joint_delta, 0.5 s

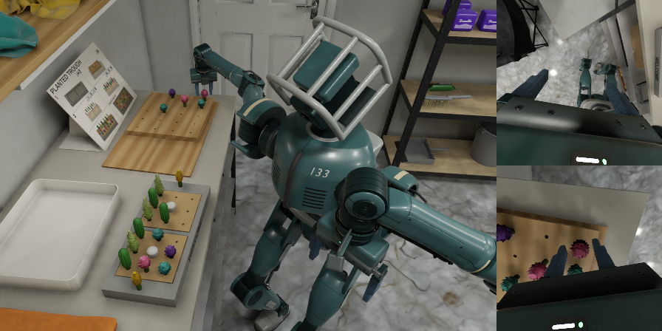R joints 103 137 -81 50 -114 88 -149, -195 -784 77, -9 -15 -98, -86 51 0, 48. L joints 139 59 -96 112 -52 113 -121, 319 259 352, 0 0 -100, 0 -100 0, 110. Torso joints 364. Base. Camera 727 416 960, -54 -53 -66, -71 70 2

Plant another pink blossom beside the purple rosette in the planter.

R508501490499499492500460 B500500500
